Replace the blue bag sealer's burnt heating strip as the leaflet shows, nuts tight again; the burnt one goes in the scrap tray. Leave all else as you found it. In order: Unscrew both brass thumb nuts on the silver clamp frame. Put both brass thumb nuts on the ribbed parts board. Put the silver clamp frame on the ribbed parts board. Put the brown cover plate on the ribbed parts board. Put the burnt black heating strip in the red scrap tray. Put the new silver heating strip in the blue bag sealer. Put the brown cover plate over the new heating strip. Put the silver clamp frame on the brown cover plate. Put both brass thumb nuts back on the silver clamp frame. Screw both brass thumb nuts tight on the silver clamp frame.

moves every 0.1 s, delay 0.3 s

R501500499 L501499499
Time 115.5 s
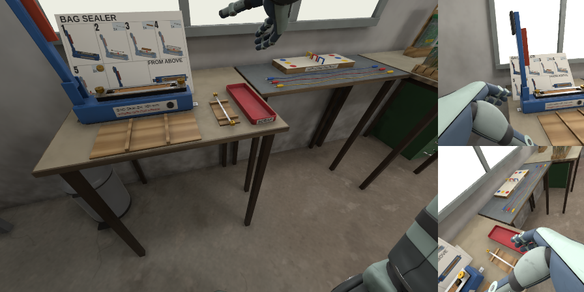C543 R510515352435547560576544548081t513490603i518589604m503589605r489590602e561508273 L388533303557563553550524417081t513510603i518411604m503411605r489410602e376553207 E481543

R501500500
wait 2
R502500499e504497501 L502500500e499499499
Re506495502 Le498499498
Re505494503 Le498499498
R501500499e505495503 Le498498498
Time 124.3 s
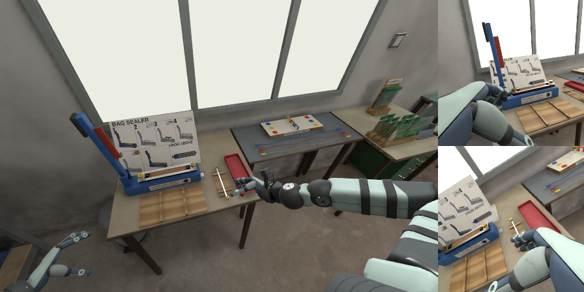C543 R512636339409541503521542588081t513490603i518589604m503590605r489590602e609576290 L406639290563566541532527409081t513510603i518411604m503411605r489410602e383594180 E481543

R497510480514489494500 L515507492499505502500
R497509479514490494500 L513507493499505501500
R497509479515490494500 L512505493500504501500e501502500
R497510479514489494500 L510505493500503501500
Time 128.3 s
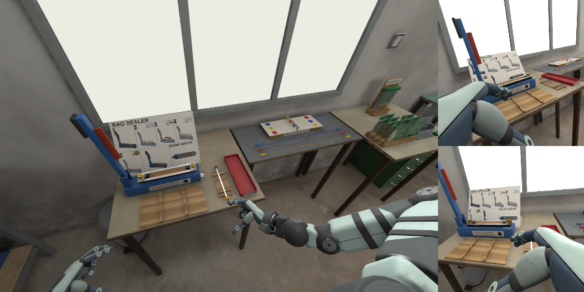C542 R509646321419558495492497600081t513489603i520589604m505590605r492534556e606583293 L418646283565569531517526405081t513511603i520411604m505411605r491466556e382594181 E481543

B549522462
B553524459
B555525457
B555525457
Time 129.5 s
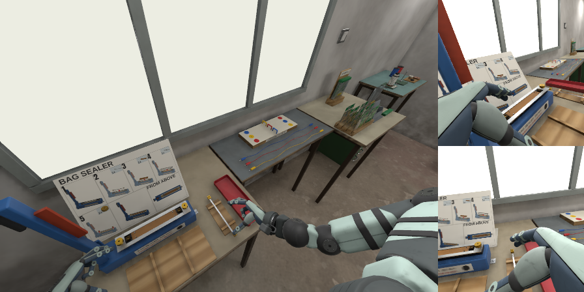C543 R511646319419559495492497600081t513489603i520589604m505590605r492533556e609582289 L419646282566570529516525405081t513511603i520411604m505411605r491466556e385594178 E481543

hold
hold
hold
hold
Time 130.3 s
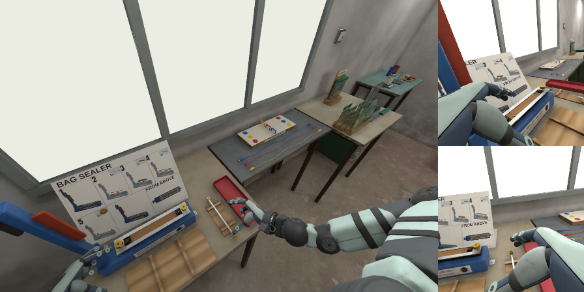C543 R510646320419559495492497600081t513489603i520589604m505590605r492533556e608582291 L419646283565570530516525405081t513511603i520411604m505411605r491466556e383594180 E481543

E517511
E544528
E571545
E582552
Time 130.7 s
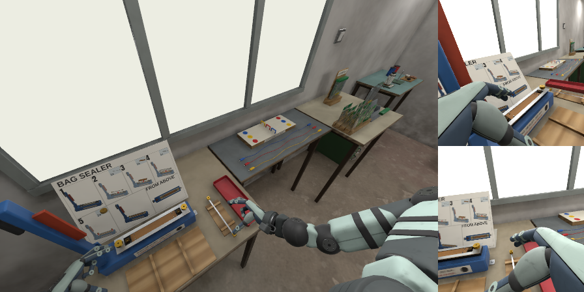C543 R511646320419559496493497600081t513489603i520589604m505590605r492533556e608582290 L419646284566570528515525404081t513511603i520411604m505411605r491466556e382594182 E482543

E570544
hold
hold
hold
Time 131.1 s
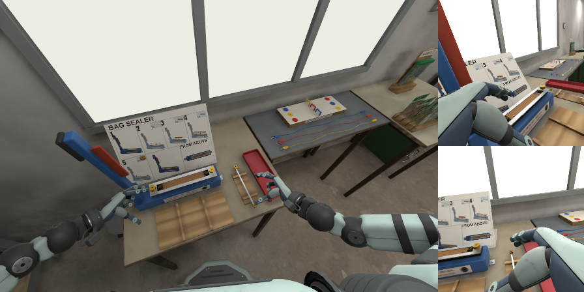C555 R538642314422559521524497597081t513489603i520589604m505590605r492533556e622578256 L440642308571570507485525404081t513511603i520411604m505411605r491466556e373590222 E500555

hold
hold
hold
hold
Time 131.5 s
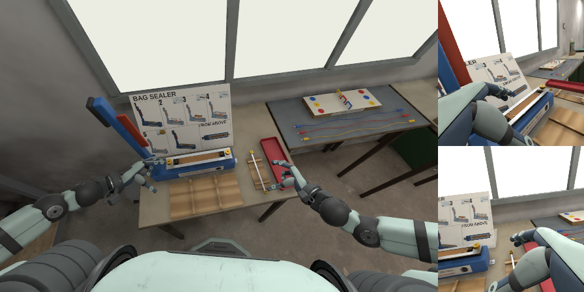C557 R544641311423559526531497595081t513489603i520589604m505590605r492533556e623578248 L445641312572570502479525406081t513511603i520411604m505411605r491466556e373589231 E504557

R491502508500497494500t500503501i500495501m500497500 L500502505498496505500t500497501i500505501m500503500
R481504517499494487500t500506501i500491501m500494500 L501505511496491510500t500494501i500509501m500506500
R477506522498492484500t500509501i500489501m500491500 L501506514495489513500t500491501i500511501m500509500
R476506523498492483500t500510500i500489500m500490500 L501506515495489513500t500490500i500511500m500510500
R476506522499492483500t500510500i500490500m500489500 L501506514495489513500t500490500i500510500m500511500
R477506520499492484500t500511500i500489500m500489500 L500506513495489514500t500489500i500511500m500511500
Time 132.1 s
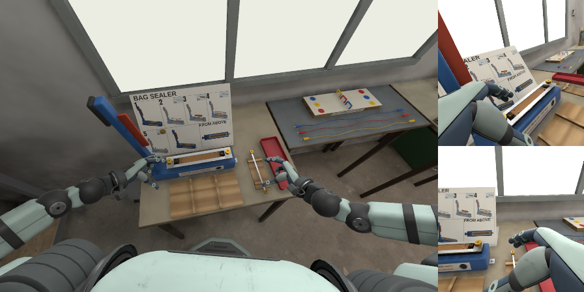C557 R537644318431570520522495597074t513495605i520580606m505584605r492533556e619574262 L445643316562578506486518403074t513505605i520420606m505416605r491466556e372586236 E504557

R477506520499492484500t500511500i500496500m500489500 L499506512495488514500t500489500i500504500m500511500
R477506521499493483500t500505500i500496500m500495500 L500506513495488514500t500495500i500504500m500505500
R477506522499493483500t500504500i500498500m500496500e451479538 L501507513495489513500t500496500i500502500m500504500
R477506522499492483500t500504500i500497500r500500499e449483532 L502506514495489513500t500496500i500503500
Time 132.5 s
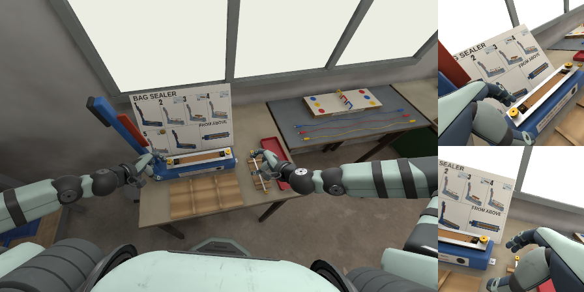C557 R527647328449585511508492599048t513508605i520568606m505570605r492533556e604564284 L445647323544590508501509400048t513492605i520432606m505430605r491466556e372572258 E504557

R477507520498492483500t501519497i499490499m500491498r500500498e448488527 L502506514495489514500t501481497i499510499m500509498r500500498
R477506520498492483500t500501500i500499500m500499500r500501500 L501506514495489514500t503468490i499517496m500516495
R478506520499493484500 L502505514495489513500t500503500i500498500m500499500r500500501
R478506520499493484500r500500501 L502505514495489513500i501492501r500500501
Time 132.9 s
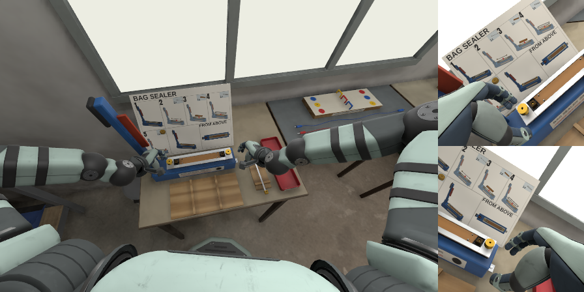C557 R518650337472596504495494600036t513516604i519564605m505565605r492534555e582557298 L445650329523597506517502401036t513484604i520436605m505435605r491466555e389556285 E504557

R481506517499493486500 L501505512496490511500
R484504513500495489500 L501503509497492509500
R492502506500497494500 L501501504498495505500
R498500501500499498500
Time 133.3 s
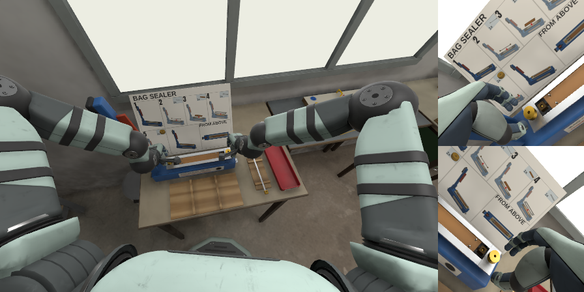C557 R509653346494600500483499599040t513513605i520565606m505566605r492534556e561555303 L445653335505600502532500405036t513484604i520436605m505435605r491466555e414549303 E504557

L501499499500500501500
hold
hold
hold
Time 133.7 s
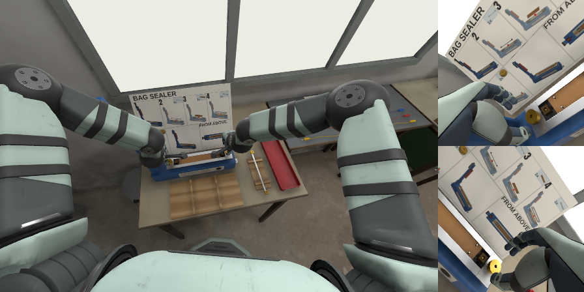C557 R507654348500600500481500598040t513513604i520565606m505566605r492534556e556556304 L445654336500600500536500407040t513487604i520435605m505434605r491466555e420549306 E504557

hold
R501504499500508500500t500501500m500499500 L501504499500503500500
R502509500500516500500i500499500 L502509499500506500500t500499500i500501500m500501500
R502511500500518500500 L501510499500508500500
R502510501500518500500 L501510500500508500500
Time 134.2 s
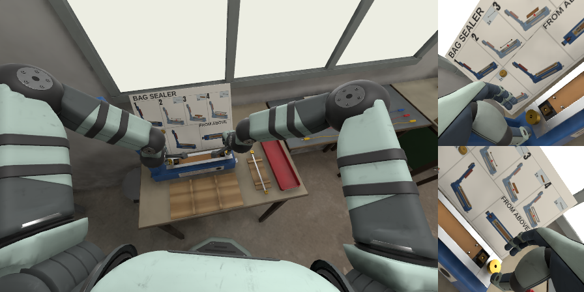C557 R507654348500600500483500599040t513513604i520565606m505566605r492534556e555557305 L445654336500600500535500406040t513487604i520435605m505434605r491466555e419550306 E504557

R502510501500519500500t500501500m500499500 L502510500500507500500t500497500i500502500m500501500
R502510500500518500500 L502510500500507500500t500491499i500504499m500503499r500500499
R502509500500516500500 L502509499500507500500t500499500i500501500m500501500r500500501
R502507500500513499500 L502506499501505499500i500499500r500500501
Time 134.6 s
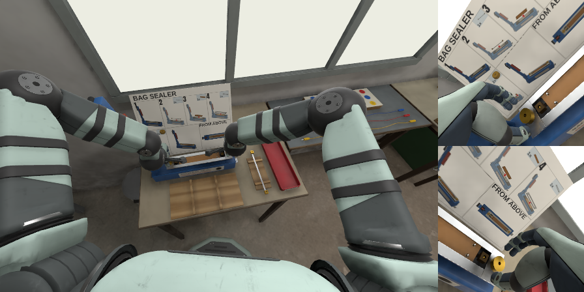C557 R508659349500600500510500599038t513514604i520564606m505565605r492534556e547563306 L445659337500600500524500403038t513486604i520436605m505435605r491466555e417553305 E504557

R502504499501508499500 L501503500501503499500
L500500499500501500500
R502499499500500500500 L501499499
Rt500502500i500498500m500498500 Lt500499500i500501500m500501500
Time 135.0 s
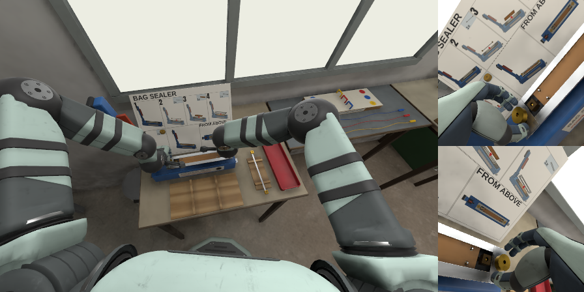C557 R508663350500600500532500595037t513514605i520564606m505564605r492534556e541568306 L446663337500600500516500401034t513483604i520437605m505437605r491466556e414555305 E504557

Rt500505500i500494500m500495500 Lt500495500i500505500m500505500
Rt500508500i500491500m500492500 Lt500492500i500508500m500508500
Rt500510500i500494500m500490500 Lt500490500i500511500m500510500
Rt500504500i500494500m500495500 Lt500497500i500501500m500501500r500500499
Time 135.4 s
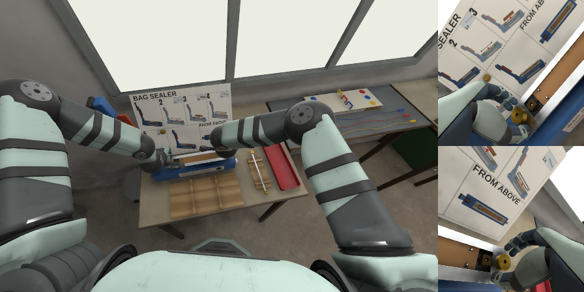C557 R508663350500600500533500594035t513515605i520563606m505563605r492534556e541568306 L446663337500600500515500401034t513484604i520437605m505437605r491466556e414555305 E504557

Rt500499500i500497500m500498500 Lt501491498i499503499m500503499r500500498
R501500499t500508497i500495498m500496498r500500499 Lt501482494i499507497m500506497r500500497
Rt501519494i499492497m500492496r500500497 L501499499t502477491i499510496m500509496
Lt502479492r500500498
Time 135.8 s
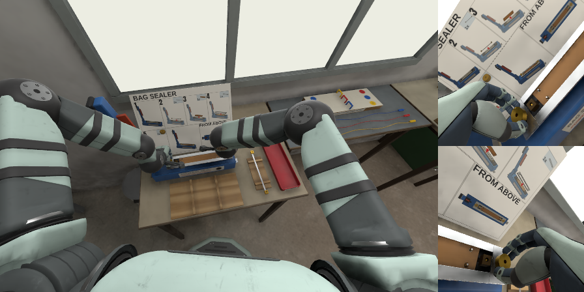C557 R508663350500600500533500594021t513522605i520555606m505555606r492534556e542568306 L446663337500600500515500401021t513478605i520444605m505444605r491466555e414555305 E504557

Ri499492498m500492497 Lt502478491i498511497m499510496r500500498
Rr500500498 Lt502478492r500500498
Rr500500498 Lr500500498
Rr500500498 Lr500500498
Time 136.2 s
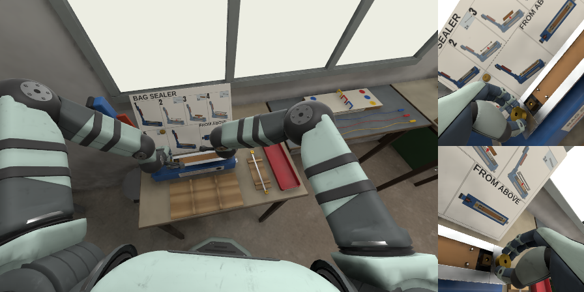C557 R508663350500600500533500594017t513524604i520553605m505554605r492534553e541568306 L446663337500600500515500401017t513475604i520445605m505445604r491466552e414556305 E504557

hold
Rr500500498 Lr500499498
hold
hold
Rt502517495r500501498 Lr500499499
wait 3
R501499499500485500500r500501499e516495501 L500500499500486500500
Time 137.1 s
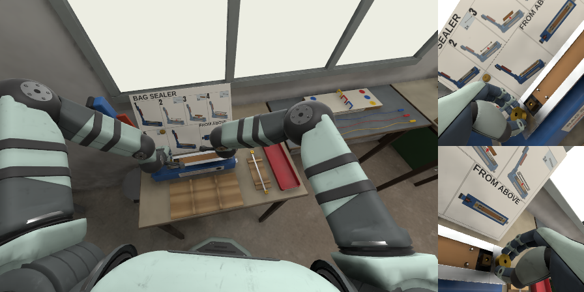C557 R508663350500600500533500594017t513524604i520553605m506554605r492535548e541568306 L446663337500600500515500401017t513475604i520446605m504446604r491464548e414556305 E504557

R501499499500471500500 L500500500500471500500
R502500499500466501500 L501499500500465501500
R502500499500459501500 L501499500500458501500
R501499499500451501500t500519494i498491497m499491497 L500499500500450501500e551508511
R501499498500446501500t500521492i498490496m499490496 L499499500501445502500e557502507
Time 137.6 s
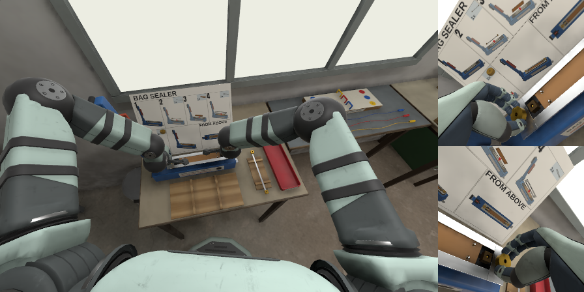C557 R508663350500600500506500600017t514524604i520553605m506554605r492536547e551564306 L446663337501600499541499409017t513475604i520446605m504446604r491464548e425558310 E504557

R501499499500445501500t500523491i498488496m499489495 L499499500501444502500e551500502
R501500499501444501500 L499499500501444501500e538505500
R500499499501445501500 L498499500501445501500e527512500
R500500499500445500500 L498499500500445500500e520515500
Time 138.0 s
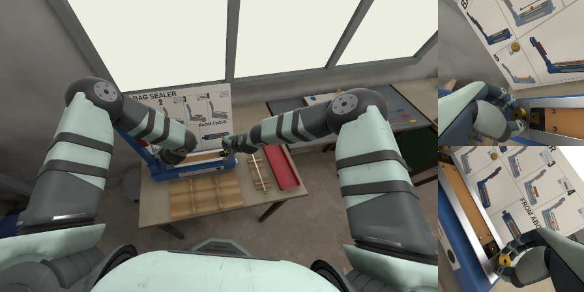C557 R508663350500600500436500577017t514525604i520554605m505554605r492536547e561561305 L446663337500600500592500462016t512475604i520446605m504446604r491464548e446560313 E504557

R500500499500444500500 L498499499500444500500e514517500
R500500499500447500500 L498499499501447501500
R501500499500450499500 L499499499501450501500e501521501
R501500498500462499500 L499499499500462500500
